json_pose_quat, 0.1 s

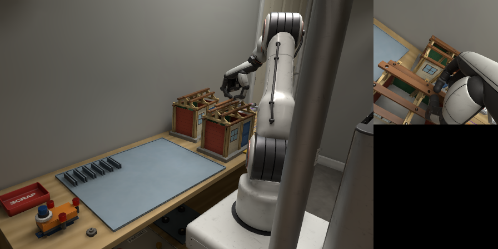R 499 -481 249, -3 4 -100, 100 4 -3, 0, tips 27 52 154, 27 81 156, 9 64 89, -14 61 79, -31 60 72. Base. Camera -208 623 616, 63 -69 -36, -73 -68 4
{"arm": {"position": [0.499, -0.481, 0.249], "rotation": [0.026, -0.695, -0.719, -0.002], "gripper": 0.000, "thumb": [0.027, 0.052, 0.154], "index": [0.027, 0.081, 0.156], "middle": [0.009, 0.064, 0.089], "ring": [-0.014, 0.061, 0.079], "little": [-0.031, 0.060, 0.072]}, "base": [0.000, 0.000, 0.000]}

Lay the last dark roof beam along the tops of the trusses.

{"arm": {"position": [0.499, -0.481, 0.242], "rotation": [0.037, -0.697, -0.717, -0.005], "thumb": [0.027, 0.065, 0.147], "index": [0.028, 0.069, 0.150], "ring": [-0.015, 0.061, 0.079], "little": [-0.031, 0.059, 0.072]}}
